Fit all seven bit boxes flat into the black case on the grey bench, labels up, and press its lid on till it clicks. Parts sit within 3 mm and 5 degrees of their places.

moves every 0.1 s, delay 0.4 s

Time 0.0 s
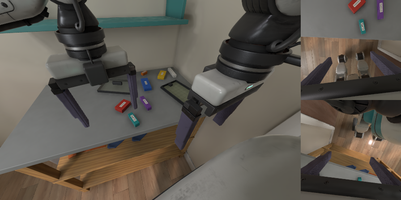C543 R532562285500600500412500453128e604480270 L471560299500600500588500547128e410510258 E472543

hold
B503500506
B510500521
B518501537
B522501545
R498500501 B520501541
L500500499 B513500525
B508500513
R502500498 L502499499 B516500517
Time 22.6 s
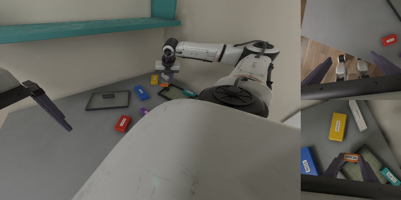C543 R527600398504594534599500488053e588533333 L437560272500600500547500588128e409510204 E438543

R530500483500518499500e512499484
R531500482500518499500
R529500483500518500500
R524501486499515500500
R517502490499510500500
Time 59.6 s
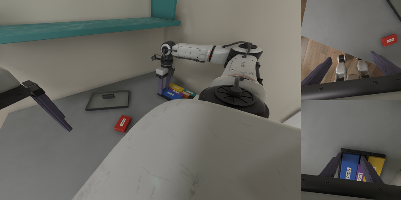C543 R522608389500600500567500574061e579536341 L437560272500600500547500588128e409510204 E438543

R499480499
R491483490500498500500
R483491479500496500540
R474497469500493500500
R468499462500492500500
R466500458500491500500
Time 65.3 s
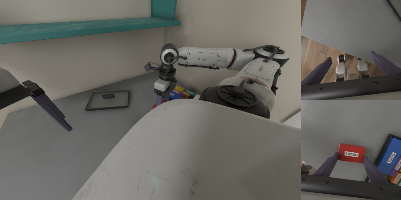C543 R518601347499600499552501586081e590536331 L437560272500600500547500588128e409510204 E438543

R547500521501507499500
R538501517500506499500e508502483
R527502512500504499500
R514501507501502499500
hold
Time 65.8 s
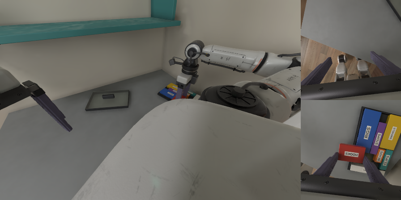C543 R545601359500600500563500577081e602535312 L437561272500600500547500588128e409510204 E438543

hold
hold
hold
hold
hold
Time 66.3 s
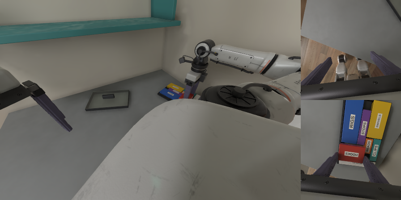C543 R555601363500600500567499574081e605535307 L437561272500600500547500588128e409510204 E438543

R499500500
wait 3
R501501500
R501503500499501501500
R501508500
R500512500500500500500
R500512500
R500510500
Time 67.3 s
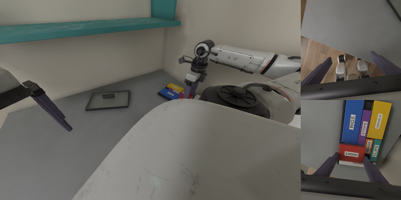C543 R555602363500600500567500574081e604535307 L437560272500600500547500588128e409510204 E438543

R500508500
R500506500
hold
hold
hold
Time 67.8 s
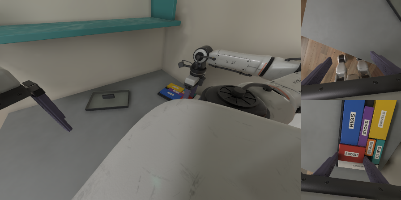C543 R555607363500600500568500574081e604535307 L437561272500600500547500588128e409510204 E438543

R500500500
R500500500500500500510
R500500500500500500508
hold
hold
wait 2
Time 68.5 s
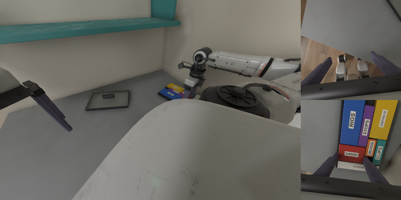C543 R555608363500600500568500574083e604536307 L437561272500600500547500588128e409510204 E438543

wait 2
R500489500
R498480500e500499500
R487483501500497500500e496502510
R472492502500494500460
R458497503500492500460
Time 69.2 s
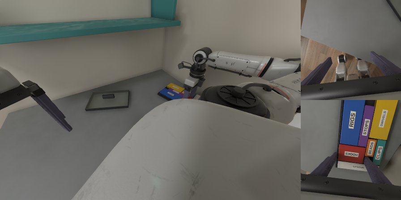C543 R555608363500600500568500574089e604536307 L437561272500600500547500588128e409510204 E438543

R449500503500490500460
R446500504500489500500e475502541
R445500504500489501464e471504540
R445500504500489501500e467503539
R445500503500489500500e462504539
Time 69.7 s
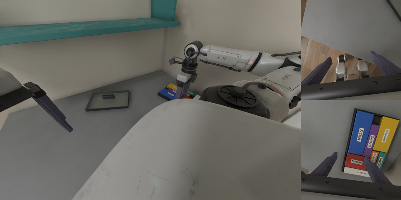C543 R541602364500600500560500580083e601536315 L437561272500600500547500588128e409511204 E438543

R445499504500489500500
R446498504500489501500
R446499504500489501500
R446499504501489501500
R445499504501488501500
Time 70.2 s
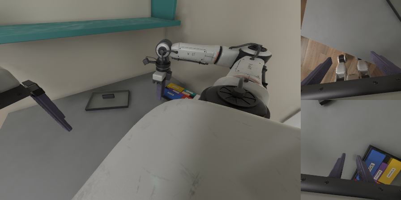C543 R511602366501600500542500591036e583536337 L437560272500600500547500588128e409510204 E438543

R445498504500489500500
R446498504500489500500
R446499504501489501500
R445499504501489501500e449499505
R445498504501489501500e447496501
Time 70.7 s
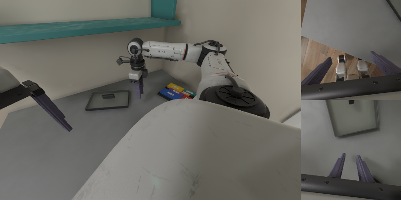C543 R481601368500600499522501598036e557538352 L437560272500600500547500588128e409510204 E438543

R445497504501489501500
R448498504501489501500
R458499503501491501500
R469500503500494501500
R484500502500497501500
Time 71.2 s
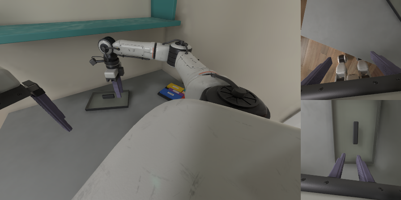C543 R451600370500600499501501600036e528538357 L437560272500600500547500588128e409510204 E438543

R495500501
hold
hold
hold
hold
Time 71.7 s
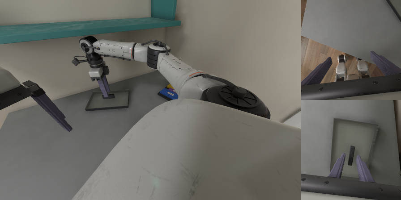C543 R434600371500600499489501599036e507538353 L437561272500600500547500588128e409510204 E438543

R501511501
R501521501
R501521501
R500513501501500500500
R500506500
hold
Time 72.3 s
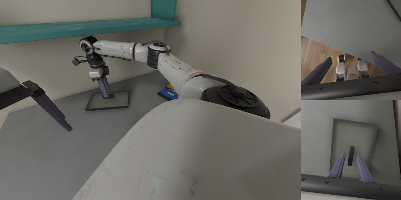C543 R434602372500600499489500599036e507538353 L437561272500600500547500588128e409510204 E438543

hold
R500500500500500500474
hold
hold
hold
hold
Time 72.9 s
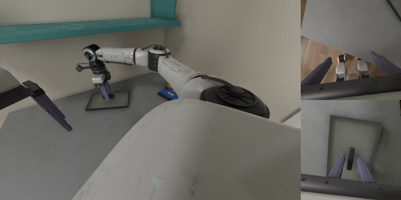C543 R435608372500600500489500599036e507541353 L437561272500600500547500588128e409510204 E438543

hold
R500500500500500500494
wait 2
R500486500
R502473500
R512476501500502500500
R526489502500505500500
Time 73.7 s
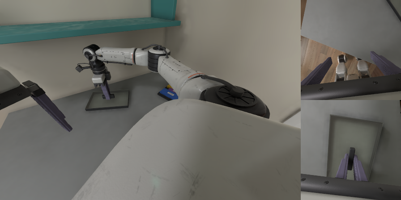C543 R435608372500600500489500599015e507541353 L437561272500600500547500588128e409510204 E438543

R539497504500509500500
R547499504499511500500
R551500503499511500500
R551500503499510499500
R551500503499511499500
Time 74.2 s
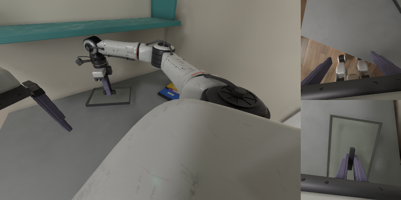C543 R442600372500600501494499600015e518538355 L437561272500600500547500588128e409510204 E438543

R551499504500511499500
R551499504500511500500
R550499504499511500500
R550500504499511499500
R551500503500511499500
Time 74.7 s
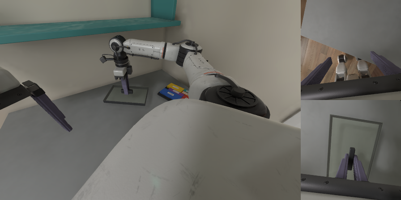C543 R467600374500600500513500599015e540538356 L437561272500600500547500588128e409510204 E438543

R551500503500511499500
R551499504500511500500e538498480
R550499504500511500500e537500477
R550500504499511500500e533501476
R551500504499511499500
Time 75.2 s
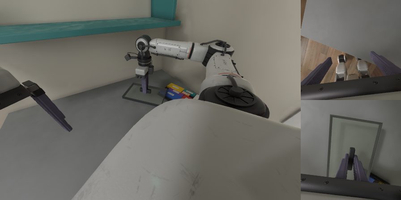C543 R495600376500600500534500594015e565537349 L437561272500600500547500588128e409510204 E438543

R551500504500511499500
R551499504500511499500
R549499504500510500500e522501475
R540500503500508500500
R528501502500506499500
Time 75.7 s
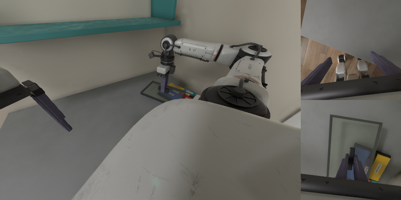C543 R522600378499600500553501585015e585536336 L437560272500600500547500588128e409510204 E438543

R514500501500504499500
hold
R500499500
hold
R500500500
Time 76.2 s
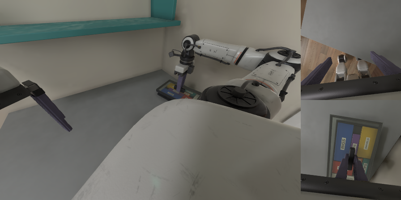C543 R545600380500600500566501575015e595536324 L437560272500600500547500588128e409510204 E438543

R500503500
R500506501
R500508501
R499508500
R499507500
R500506500
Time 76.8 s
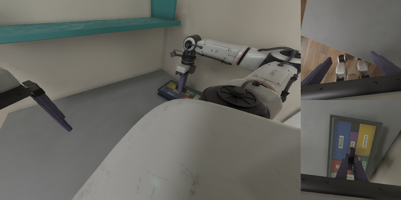C543 R547601380500600500567500574015e596536323 L437560272500600500547500588128e409510204 E438543

hold
R500502500
hold
hold
R500505500500499500500
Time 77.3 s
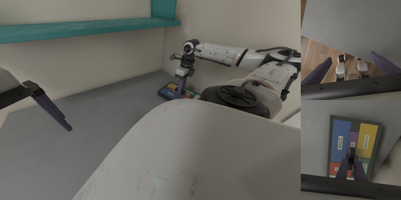C543 R547605380500600500567500574015e596536324 L437560272500600500547500588128e409510204 E438543

R500508500
R500511500
R500515500
R500517500
R500518500
hold
R500516500
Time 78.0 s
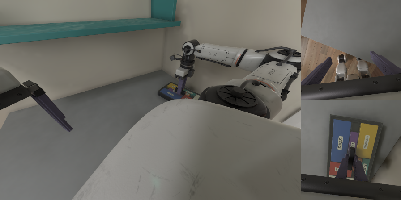C543 R547605381500600500567500574015e596535324 L437561272500600500547500588128e409510205 E438543

R500510500
R500505500e501504499
R500500500
R500496500
hold
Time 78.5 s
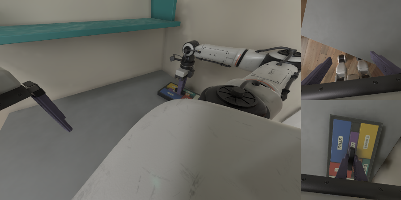C543 R547605381500600501567500574016e596535324 L437561272500600500547500588128e409510205 E438543

hold
hold
hold
R500498500500500500524
R500498500500500500540
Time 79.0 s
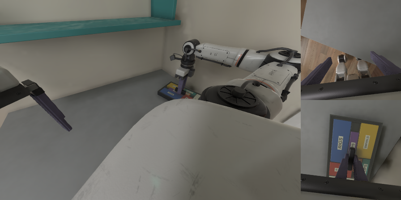C543 R547605380500600500567500574015e596536323 L437560272500600500547500588128e409510204 E438543

R500493500500500500540
R501487498500500500540
R510487491500501499536
R519487483
R526480475499500500500e517501471
R529472470
R523465470
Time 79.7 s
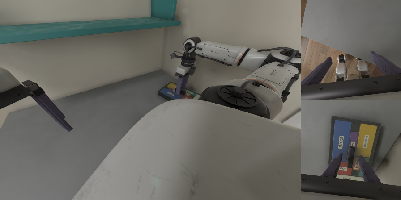C543 R547601380500600501567500574055e596536323 L437560272500600500547500588128e409510204 E438543

R514461471e509483475
R504469475e506482481
R497481480
R496492490
hold
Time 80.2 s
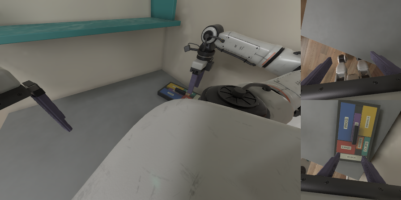C543 R560587366500600501567500574070e604535308 L437561272500600500547500588128e409510204 E438543

R500501500
hold
hold
R500500500
hold
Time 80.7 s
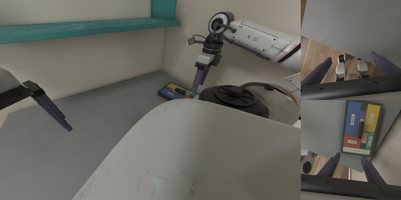C543 R559580359500600500567500574070e606530302 L437561272500600500547500588128e409510204 E438543

hold
hold
hold
hold
hold
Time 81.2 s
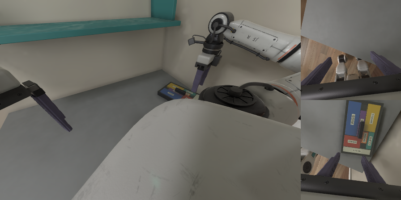C543 R559580359500600500567500574070e606530302 L437561272500600500547500588128e409510204 E438543

hold
hold
hold
hold
hold
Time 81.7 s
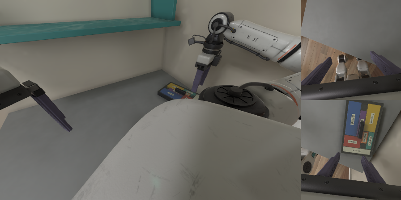C543 R559580359500600500567500574070e606530302 L437561272500600500547500588128e409510204 E438543

done
